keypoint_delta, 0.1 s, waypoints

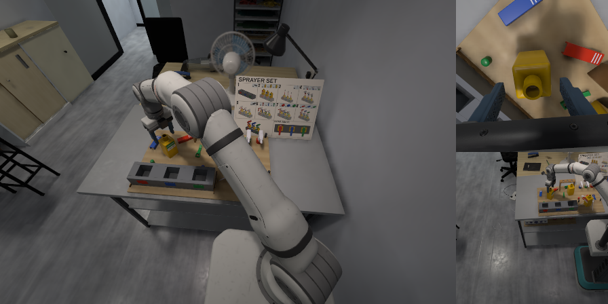R -285 573 551, 0 100 0, 65 0 76, 73. Base. Camera 1489, 0 78 63, 100 0 0

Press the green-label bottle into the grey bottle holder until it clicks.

R499506501502500498501500499 B500500500
